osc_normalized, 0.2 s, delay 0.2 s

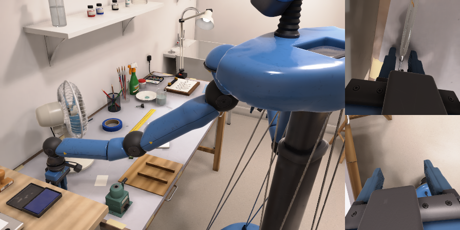R 364 -410 861, 36 -24 -90, -80 -57 -16, 80. L 482 685 774, 3 2 -100, 61 -79 0, 27. Base. Camera -536 881 1660, 70 -53 -48, -59 -81 2

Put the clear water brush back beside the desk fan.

[0.000, 0.000, 0.000, 0.000, 0.000, 0.000, -0.70, -0.051, -0.046, 0.129, -0.004, -0.089, 0.000, 0.44, 0.000, 0.000, 0.000]
